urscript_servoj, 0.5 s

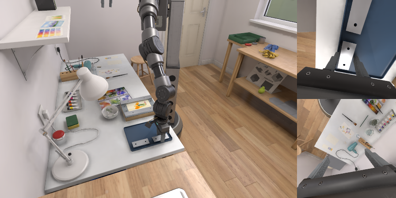R joints 148 14 -126 119 -44 31 -152, 451 -108 567, 15 6 -99, 24 97 10, 110. L joints -10 68 -116 38 37 21 -38, -42 772 24, 1 0 -100, 42 -91 0, 46. Torso joints 905. Base. Camera -41 1458 769, 8 -81 -58, -100 -9 0
servoj([2.5792, 0.2391, -2.2068, 2.0801, -0.7655, 0.5366, -2.6456]) # right
rq_move(0) # right
servoj([-0.1815, 1.1838, -2.0278, 0.6585, 0.6539, 0.3635, -0.6655]) # left
rq_move(148) # left
set_torso([0.905])
set_base([0.000, 0.000, 0.0000])

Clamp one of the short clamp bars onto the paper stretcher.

servoj([2.5789, 0.2376, -2.2065, 2.0791, -0.7657, 0.5370, -2.6452]) # right
servoj([-0.1831, 1.1806, -2.0256, 0.6528, 0.6509, 0.3636, -0.6646]) # left
rq_move(238) # left
set_base([0.000, 0.000, 0.0001])
